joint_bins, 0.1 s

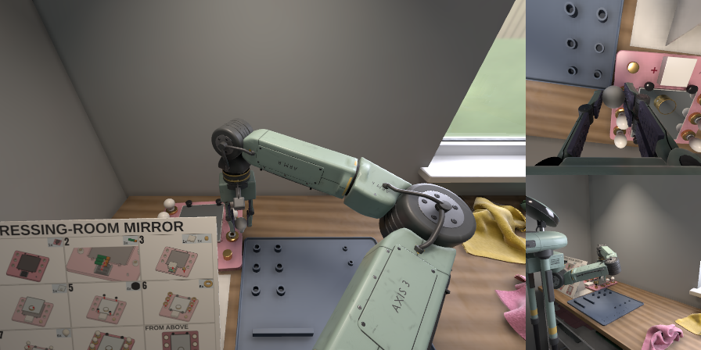R joints 51 102 -75 114 -73 99 -122, 651 59 117, 0 0 -100, -14 99 0, 34. Torso joints 600. Base. Camera 245 0 548, 82 0 -57, 0 -100 0

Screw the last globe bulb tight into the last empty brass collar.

123 126 127 124 124 129 95 60 128 128 128 128
